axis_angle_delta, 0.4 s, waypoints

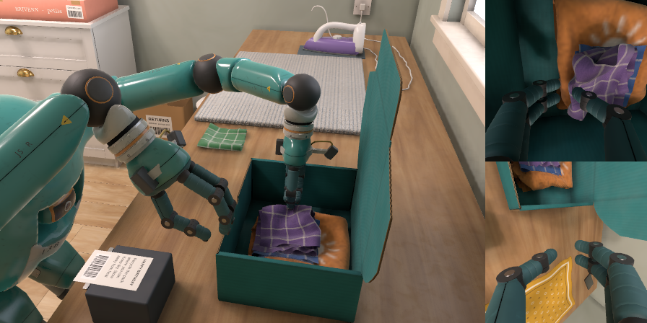R 576 -201 991, 64 1 -77, 77 2 64, 24, tips 0 -21 145, 12 20 147, -12 20 147. L 656 100 831, 0 -16 -99, 3 -99 16, 15, tips 0 17 145, 12 -16 147, -12 -16 147. Base. Camera 726 -640 1382, -20 83 -53, 97 23 0

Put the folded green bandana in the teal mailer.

right position: 0.0 0.1 -0.1; gripper: 2.5; thumb: 0.0 0.0 0.0; index: 0.0 0.0 0.0; middle: 0.0 0.0 0.0
left position: 0.0 1.0 0.7; rotation: 1.00 0.06 -0.01 7.6; gripper: 1.5; thumb: 0.0 0.0 0.0; index: 0.0 0.0 0.0; middle: 0.0 0.0 0.0
base: 0.0 0.0 0.0
